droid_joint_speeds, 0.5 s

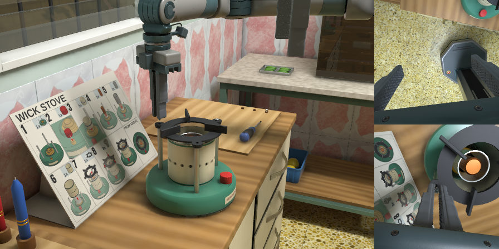R joints 88 12 -87 73 87 -92 -161, 695 -17 1072, 0 0 -100, -66 75 0, 10. L joints 122 55 -88 122 -59 103 -108, 435 275 1318, 0 0 -100, 0 -100 0, 128. Torso joints 824. Base. Camera 563 993 1455, 5 -92 -38, -100 -6 0

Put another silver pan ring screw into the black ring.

[0.00, 0.01, 0.00, 0.01, 0.00, 0.00, 0.00, 0.95, 0.00, 0.00, 0.00, 0.00, 0.00, 0.00, 0.00, 0.00, 0.000, 0.000, 0.000, 0.000]
